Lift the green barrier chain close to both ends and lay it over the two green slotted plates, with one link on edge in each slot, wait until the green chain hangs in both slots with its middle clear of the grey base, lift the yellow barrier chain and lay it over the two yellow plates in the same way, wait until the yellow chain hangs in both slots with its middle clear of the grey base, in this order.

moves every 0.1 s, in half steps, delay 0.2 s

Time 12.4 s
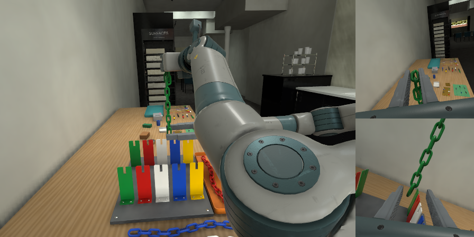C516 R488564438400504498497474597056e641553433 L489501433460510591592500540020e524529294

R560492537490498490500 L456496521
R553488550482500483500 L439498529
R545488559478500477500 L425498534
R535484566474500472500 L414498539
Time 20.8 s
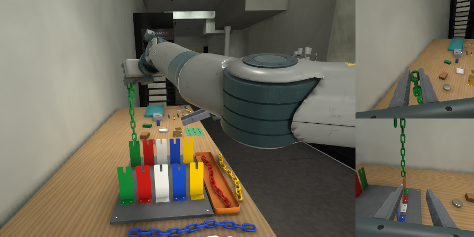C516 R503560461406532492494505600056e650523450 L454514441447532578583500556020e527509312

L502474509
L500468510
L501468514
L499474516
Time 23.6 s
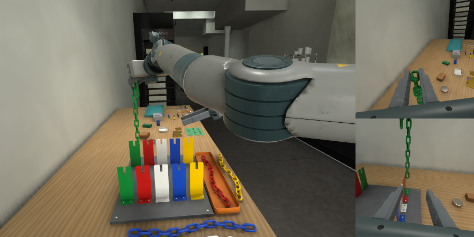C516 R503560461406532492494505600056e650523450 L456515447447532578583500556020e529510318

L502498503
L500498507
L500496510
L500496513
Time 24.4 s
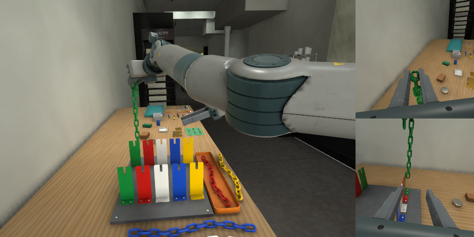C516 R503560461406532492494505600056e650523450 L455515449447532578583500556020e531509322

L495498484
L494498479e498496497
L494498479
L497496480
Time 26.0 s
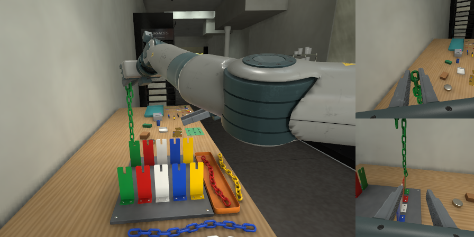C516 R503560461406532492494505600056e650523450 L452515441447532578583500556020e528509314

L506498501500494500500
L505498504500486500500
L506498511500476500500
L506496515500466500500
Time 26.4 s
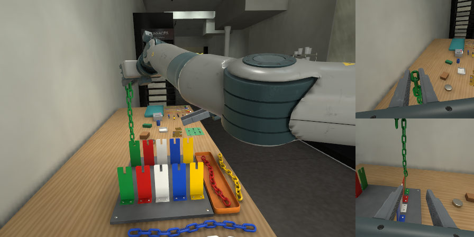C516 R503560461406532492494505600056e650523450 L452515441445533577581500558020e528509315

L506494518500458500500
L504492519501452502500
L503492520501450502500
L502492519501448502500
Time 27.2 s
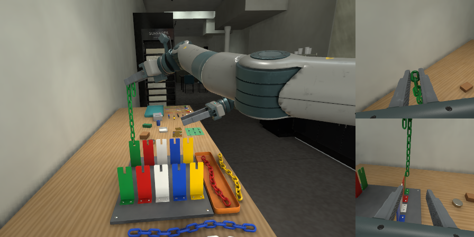C516 R503560461406532492494505600056e650523450 L452514448416532544547500588020e541507339

L509496496
L510498493
L509498488
L508498487
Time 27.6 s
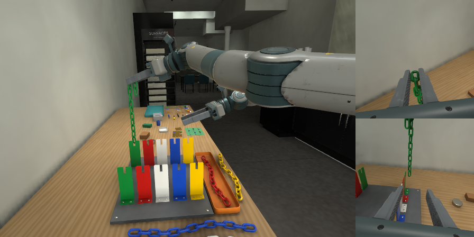C516 R503560461406532492494505600056e650523450 L452514448412532535538501593020e547505347

L505498484
L504498482
L504498479e490498490
L506498481
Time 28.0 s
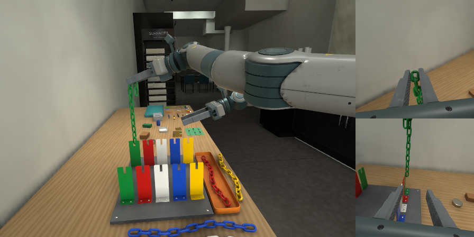C516 R503560461406532492494505600056e650523450 L453514447412532535537501593020e545506344

L504496479
L503498480
L502498483
L502498486
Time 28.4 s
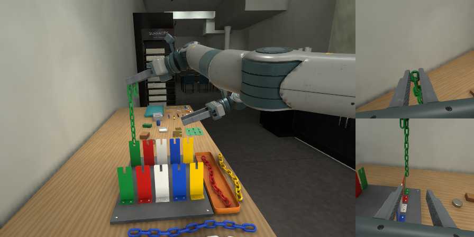C516 R503560461406532492494505600056e650523450 L453514444412532535537501593020e542505340

L503498490
hold
hold
hold
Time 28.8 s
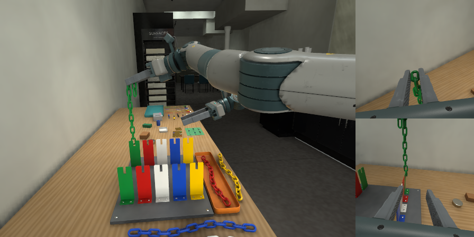C516 R503560461406532492494505600056e650523450 L453514442412532535537501593020e540506339

hold
hold
L504496495
hold
hold
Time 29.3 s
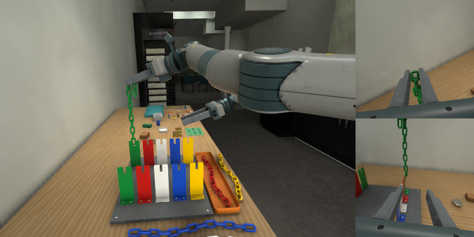C516 R503560461406532492494505600056e650523450 L453514442412532535537501593020e540506338

L502498496
hold
hold
hold
L503500498
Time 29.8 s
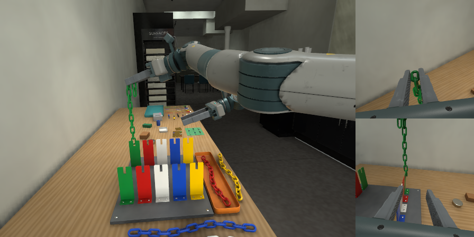C516 R503560461406532492494505600056e650523450 L453514442412532535537501593020e540506338

L504504499
L504506499
L504510499
L504512499
L503514498
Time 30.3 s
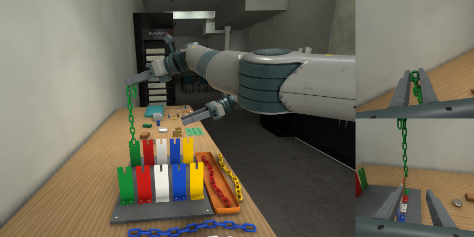C516 R503560461406532492494505600056e650523450 L453515442412532535537501593020e540506338

L505514496
L504518492
L505520486500502500500
L503522478500504500500
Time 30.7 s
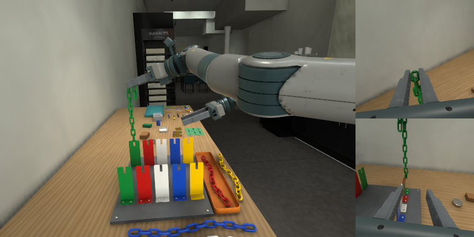C516 R503560461406532492494505600056e650523450 L453518442412532535537501593020e540508338

L503524468502506499500
L505524454502510499500
L505528441501516502500
L505532431501522502500e449532389
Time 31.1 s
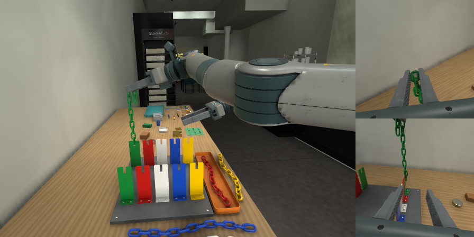C516 R503560461406532492494505600056e650523450 L453522439413532537539500592020e535511331

L505534424501528502500e448526371
L506536418501534502500e453528358
L508542414500540500500
L508546411500544500500
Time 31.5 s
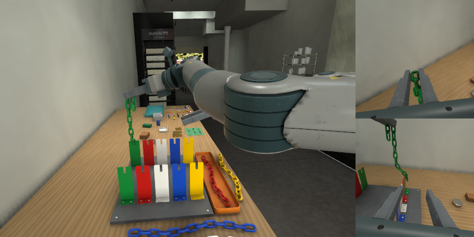C516 R503560461406532492494505600056e650523450 L453527429418531547550500587020e527516310

L510550410501546502500
L510556410501548502500
L509560413501548502500
L507564417501548502500
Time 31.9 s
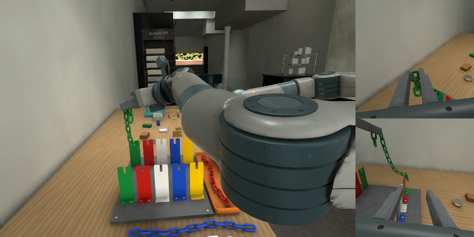C516 R503560461406532492494505600056e650523450 L454535415430531565568500573020e522521285

L506566425503546500500
L504556442503538500500
L503542460503530500500
L504532475503522500500
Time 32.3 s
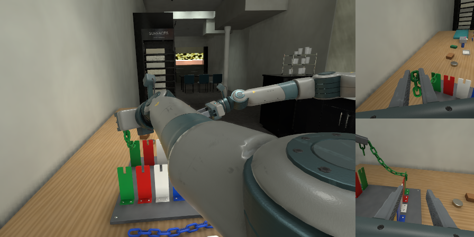C516 R503560461406532492494505600056e650523450 L455546402449530581585501553020e522520268

L503528480501518502500
L501526482501514502500
L499530478501516502500
L500540477501520502500
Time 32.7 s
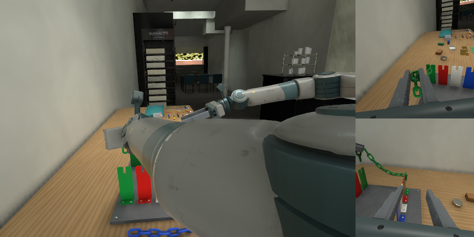C516 R503560461406532492494505600056e650523450 L455552399461529587591500541020e522509267

L501540482498522501500e499464556
L504538485498520501500
L506528491497514500500
L506516495
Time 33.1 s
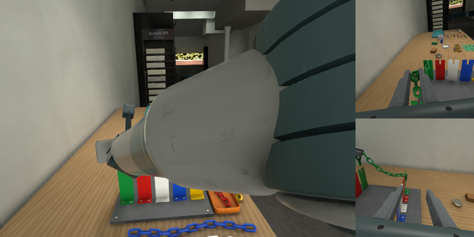C516 R503560461406532492494505600056e650523450 L454558395469528591595501532020e522502273

hold
hold
hold
hold
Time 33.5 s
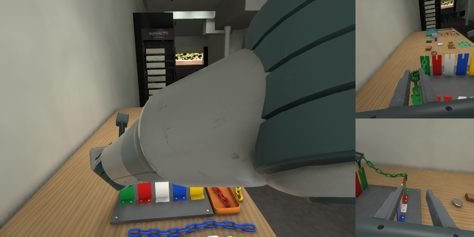C516 R503560461406532492494505600056e650523450 L454561395474528592596501527020e522502275

hold
hold
L504498502
hold
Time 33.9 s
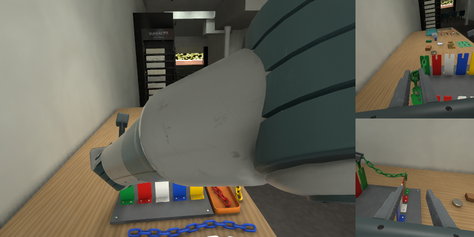C516 R503560461406532492494505600056e650523450 L454561395474528592596501527020e522502275

hold
hold
hold
L506496498
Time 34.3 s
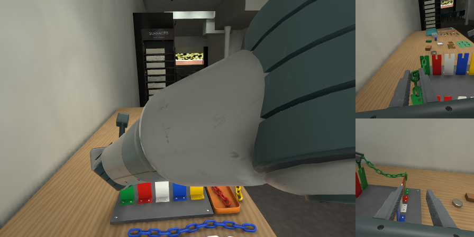C516 R503560461406532492494505600056e650523450 L454561395474528592596501527020e522502275

Le498512504
L505500496
L506506495
L505516496e498528501
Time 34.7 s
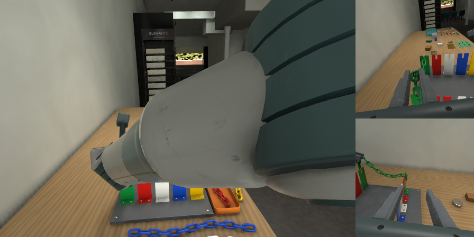C516 R503560461406532492494505600056e650523450 L454561395474529592596501527020e522503274

L505524496
L503526500
L502528503
L503528508498500501500e498528521
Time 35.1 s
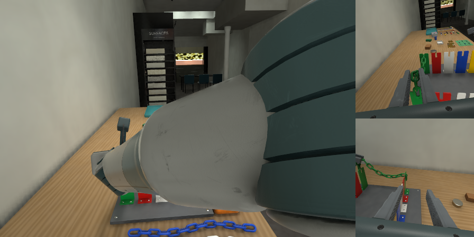C516 R503560461406532492494505600056e650523450 L454565394474529592596501527020e522507273

L504526509493500500500e498520524
L504526512487500500500e499502536
L504526515482500499500e501488547
L502524516473500498500e503466563
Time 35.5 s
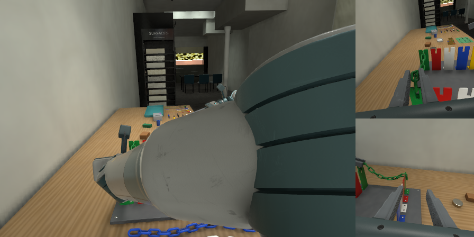C516 R503560461406532492494505600056e650523450 L454570396474531591596501527020e522509275

L502524516466500498500e507450575
L501520512462500499500e510434593
L503518510459500499500e516436591
L503516508459500499500e515452584
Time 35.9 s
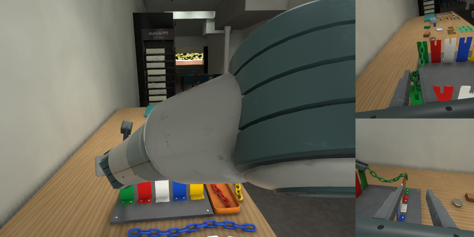C516 R503560461406532492494505600056e650523450 L454574398475545586596504526020e522503284

L501514504459498499500e514470572
L501516502460498497500e513484568
L500516500458498497500e515492574
L499520498453498498500e519500581
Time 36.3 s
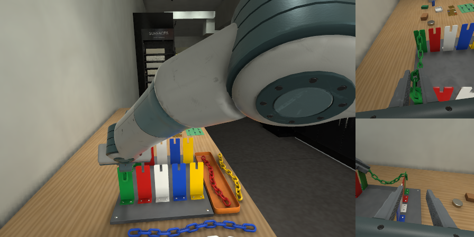C516 R503560461406532492494505600056e650523450 L454577400476563574597509524020e524495295

L500520497450498497500e521508592
L501522494449498499500e525518596
L501520492452498499500e523530600
L501518492456498498500e526542598
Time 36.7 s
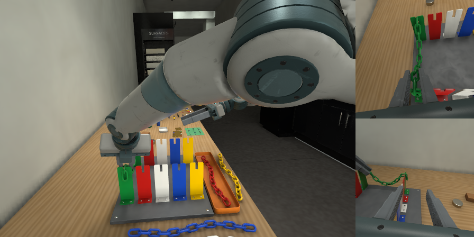C516 R503560461406532492494505600056e650523450 L454581400477580555597513521020e527494307

L502512493464498499500e524544585
L504508495474498499500e519544566
L505504496484498499500
hold
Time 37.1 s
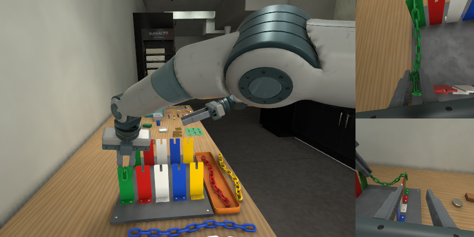C516 R503560461406532492494505600056e650523450 L454583399478590537597516519020e531498319

hold
hold
hold
L506502501501502502514
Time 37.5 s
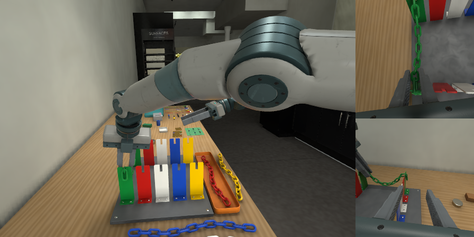C516 R503560461406532492494505600056e650523450 L454583398478592533597516519020e531500321

hold
hold
hold
L506494498500500500500
